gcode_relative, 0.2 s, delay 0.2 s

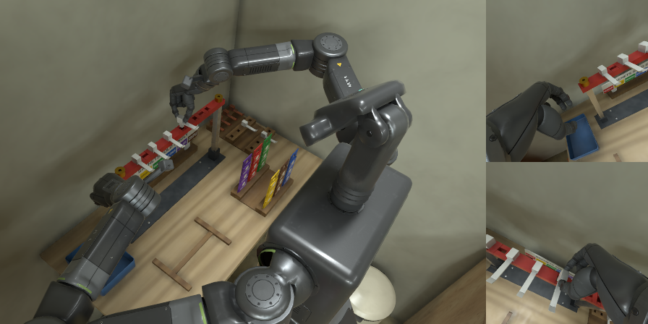R 542 -168 342, -10 19 -98, 99 0 -11, 8, tips 15 31 124, 15 62 125, 6 45 63, -10 43 56, -22 42 51. L 459 147 323, 14 -17 -98, -99 -1 -14, 31, tips 15 -23 125, 24 -70 125, 6 -70 125, -10 -40 66, -22 -39 59. Base. Camera -45 472 1127, 32 -59 -74, -80 -59 11

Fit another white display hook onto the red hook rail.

T1 G91 G1 X-0.1 Y-0.3 Z-5.2 A-0.6 B-0.3 C-1.0 S0.0
